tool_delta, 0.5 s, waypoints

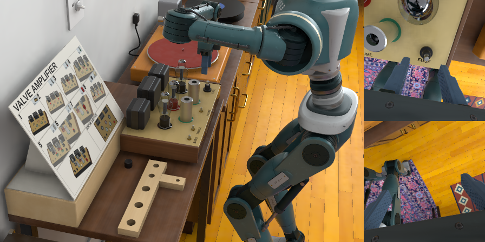R 412 776 2105, 0 100 0, 41 0 91, 110. L 123 922 1735, 1 100 0, 26 0 97, 46. Base. Camera 1848, 2 55 83, 100 -4 0

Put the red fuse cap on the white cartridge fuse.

R500500500 L566444426500495515500 B500500500
